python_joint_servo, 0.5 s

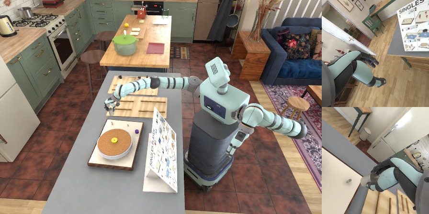R joints 101 60 -61 46 87 -106 94, 711 -452 158, 0 0 -100, 57 -82 0, 25, tips 13 20 105, 20 57 105, 5 58 105. L joints 150 95 -97 102 131 -109 83, 503 332 322, 0 -1 -100, -98 -20 0, 43, tips 12 -12 104, 20 -67 105, 6 -67 105. Torso joints 144. Base. Camera 1112 507 1089, -49 -55 -68, -75 66 1
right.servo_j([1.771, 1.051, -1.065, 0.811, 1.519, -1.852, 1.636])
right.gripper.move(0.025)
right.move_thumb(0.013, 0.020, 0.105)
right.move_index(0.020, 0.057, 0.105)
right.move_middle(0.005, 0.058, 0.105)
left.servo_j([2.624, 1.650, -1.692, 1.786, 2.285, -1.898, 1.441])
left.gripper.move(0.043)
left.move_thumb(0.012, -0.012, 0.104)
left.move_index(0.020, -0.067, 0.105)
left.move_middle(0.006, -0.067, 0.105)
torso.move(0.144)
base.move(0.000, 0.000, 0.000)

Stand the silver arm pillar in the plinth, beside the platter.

right.servo_j([1.791, 0.996, -1.072, 0.734, 1.496, -1.836, 1.621])
right.gripper.move(0.010)
right.move_thumb(0.014, 0.033, 0.102)
right.move_index(0.019, 0.050, 0.104)
right.move_middle(0.005, 0.051, 0.103)
left.servo_j([2.622, 1.649, -1.692, 1.785, 2.285, -1.897, 1.439])
